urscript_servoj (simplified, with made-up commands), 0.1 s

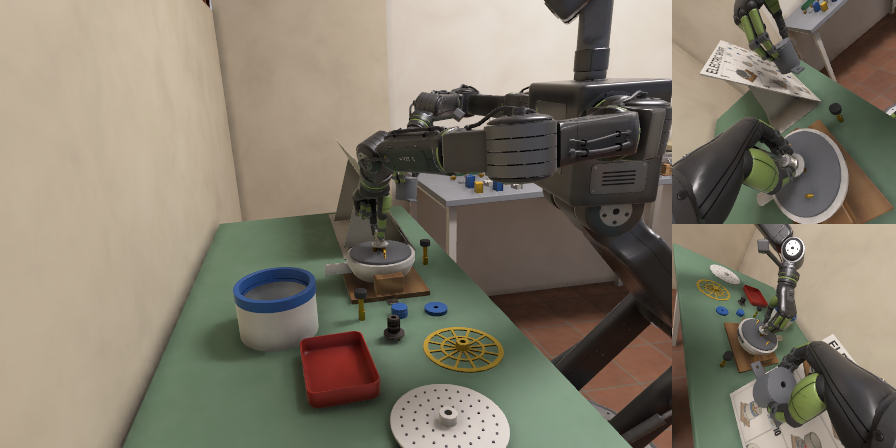R joints 96 69 -90 132 83 -47 17, 399 -141 191, 11 13 -98, 62 76 18, 49, tips 15 15 124, 23 78 126, 7 79 126, -10 42 56, -22 42 51. L joints 93 39 -98 94 113 -52 -37, 484 70 122, 1 0 -100, -12 99 0, 14, tips 14 -32 124, 23 -61 126, 5 -61 125, -10 -43 56, -22 -41 51. Torso joints 396. Base. Camera 519 1033 457, 6 -95 -31, -100 -4 -7
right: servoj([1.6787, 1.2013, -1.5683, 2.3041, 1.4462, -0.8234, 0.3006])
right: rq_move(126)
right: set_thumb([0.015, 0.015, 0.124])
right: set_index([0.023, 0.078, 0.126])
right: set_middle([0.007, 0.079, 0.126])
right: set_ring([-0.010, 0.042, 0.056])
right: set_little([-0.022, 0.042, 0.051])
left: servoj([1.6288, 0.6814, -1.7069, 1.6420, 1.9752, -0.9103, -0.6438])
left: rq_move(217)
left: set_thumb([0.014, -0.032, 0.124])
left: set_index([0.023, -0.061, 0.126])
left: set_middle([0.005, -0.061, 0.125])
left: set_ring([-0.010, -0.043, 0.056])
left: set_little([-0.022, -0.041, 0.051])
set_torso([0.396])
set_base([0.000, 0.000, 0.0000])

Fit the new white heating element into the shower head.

right: rq_move(165)
right: set_thumb([0.016, 0.038, 0.119])
right: set_index([0.022, 0.068, 0.124])
right: set_middle([0.006, 0.067, 0.123])
left: servoj([1.6206, 0.6805, -1.7084, 1.6400, 1.9696, -0.9043, -0.6467])
left: rq_move(254)
left: set_thumb([0.017, -0.058, 0.114])
left: set_index([0.021, -0.046, 0.120])
left: set_middle([0.005, -0.049, 0.119])
left: set_ring([-0.011, -0.043, 0.056])
left: set_little([-0.021, -0.041, 0.052])
